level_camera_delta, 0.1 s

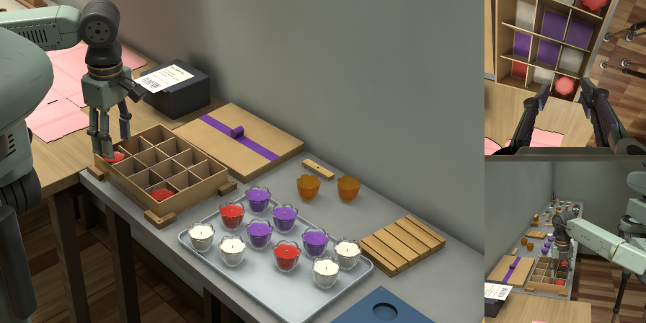R -247 794 1202, 1 100 0, -53 0 -85, 54. Base. Camera 877, 0 58 82, 100 0 0

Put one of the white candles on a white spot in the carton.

R524481469500493500500 B500500500
